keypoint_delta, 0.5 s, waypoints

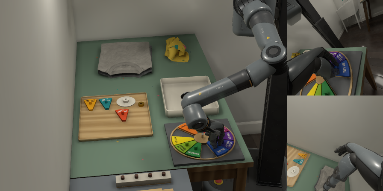R -92 701 2014, 0 100 0, -98 0 18, 96, tips 17 -13 122, 29 106 123, 6 107 125, -18 107 121. L 243 1145 1487, 9 100 3, -60 8 -80, 0, tips 17 -39 123, 25 -61 125, 6 -48 122, -14 -43 56. Base. Camera 1189, -2 52 85, 100 3 0

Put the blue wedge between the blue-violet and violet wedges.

R500500500 L501504500500500500500500500t500498500i500502500m500501499r500500500 B500500500
